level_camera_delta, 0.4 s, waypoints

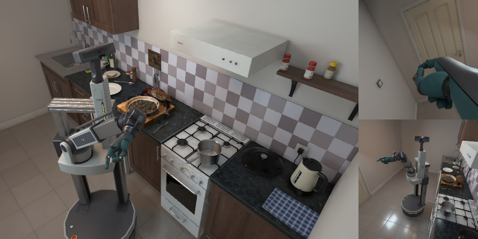R -183 691 628, 35 47 -81, -89 -12 -45, 0, tips 33 78 94, 29 110 116, 5 29 74, -8 26 68, -19 29 65. Camera 2245, 3 59 80, 100 -5 0

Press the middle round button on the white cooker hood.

R570503565514450504500t500500500i500501499m500500500r499500500l501500500
